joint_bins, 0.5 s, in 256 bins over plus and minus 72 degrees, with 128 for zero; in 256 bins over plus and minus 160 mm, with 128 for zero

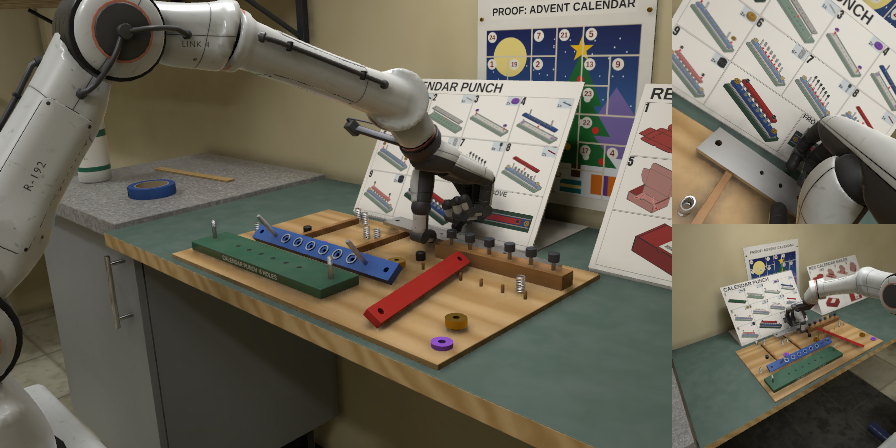R joints 8 29 82 2 35 -22, 801 -55 876, 4 4 -100, 100 -3 4, 29, tips 23 32 154, 23 102 156, 9 62 105, -14 57 93, -31 55 85. Torso joints 363. Base. Camera -57 -750 1229, 63 72 -28, 74 -67 -5

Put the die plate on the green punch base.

128 129 129 127 127 130 52 128 130 128 128 126 128 128 128 128 128 128 128 128 128 128 128 128 128 128
